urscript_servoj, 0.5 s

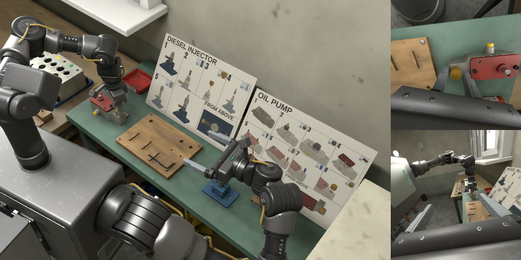R joints 15 48 19 131 -66 38 -108, 381 -235 295, 11 99 -7, 99 -11 2, 110. L joints 100 25 -114 90 -70 9 124, 566 220 74, 0 1 -100, 52 85 1, 35. Torso joints 749. Camera -276 -589 1191, 59 33 -74, 48 -88 -1
servoj([0.2545, 0.8328, 0.3335, 2.2813, -1.1594, 0.6548, -1.8889]) # right
rq_move(0) # right
servoj([1.7442, 0.4320, -1.9953, 1.5703, -1.2231, 0.1523, 2.1570]) # left
rq_move(175) # left
set_torso([0.749])

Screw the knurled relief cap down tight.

servoj([1.7501, 0.4286, -2.0084, 1.5710, -1.2119, 0.1576, 2.0496]) # left
rq_move(255) # left
